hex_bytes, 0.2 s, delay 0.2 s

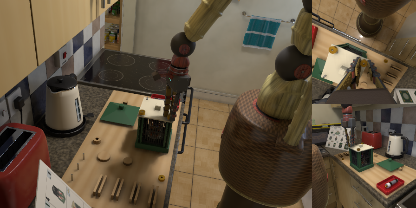R 124 628 922, -1 100 0, 31 0 -95, 22. Camera 1738, 6 54 84, 99 -11 0

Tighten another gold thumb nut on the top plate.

8047FA8017FE800699B7D
